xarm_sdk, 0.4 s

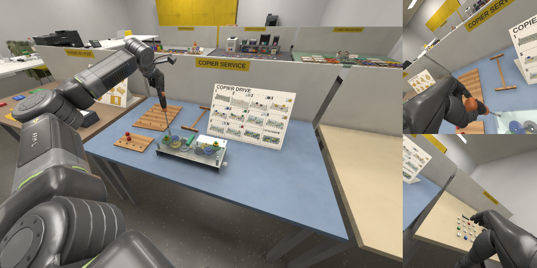R 405 -411 223, 42 2 -91, 91 5 42, 96, tips 15 -12 123, 21 106 124, 4 106 125, -13 107 122, -28 104 102. L 486 598 294, 0 -1 -100, -79 -61 0, 12, tips 14 -25 124, 16 -60 125, 7 -45 62, -11 -43 56, -22 -42 51. Base. Head 37 38. Camera 79 53 593, 60 47 -64, 60 -80 -2
right.set_servo_cartesian([405.1, -410.9, 222.8, 155.1, 0.1, 92.8])
right.set_gripper_position(850)
right.move_thumb(15.0, -12.1, 123.1)
right.move_index(21.1, 105.7, 124.2)
right.move_middle(4.0, 106.3, 125.3)
right.move_ring(-12.5, 106.7, 121.6)
right.move_little(-28.2, 104.4, 102.2)
left.set_servo_cartesian([486.0, 598.3, 294.2, 179.9, -0.3, -52.3])
left.set_gripper_position(108)
left.move_thumb(14.5, -25.4, 124.1)
left.move_index(15.6, -60.3, 125.0)
left.move_middle(6.8, -44.9, 62.3)
left.move_ring(-10.6, -43.0, 55.7)
left.move_little(-22.4, -42.2, 50.8)
base.move(0.0, 0.0, 0.0)
head.move(37.0, 37.9)

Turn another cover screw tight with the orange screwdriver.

right.set_servo_cartesian([405.3, -411.4, 222.6, 155.1, 0.0, 92.8])
right.move_thumb(14.9, -12.0, 123.1)
right.move_ring(-12.6, 106.7, 121.6)
left.set_servo_cartesian([480.7, 600.7, 291.3, 179.7, 0.1, 2.8])
left.set_gripper_position(0)
left.move_thumb(16.2, -35.9, 122.3)
left.move_index(16.6, -51.2, 123.0)
left.move_middle(6.8, -45.0, 62.3)
left.move_ring(-10.8, -43.1, 55.4)
left.move_little(-22.0, -42.2, 50.9)
base.move(0.1, 0.0, 0.0)
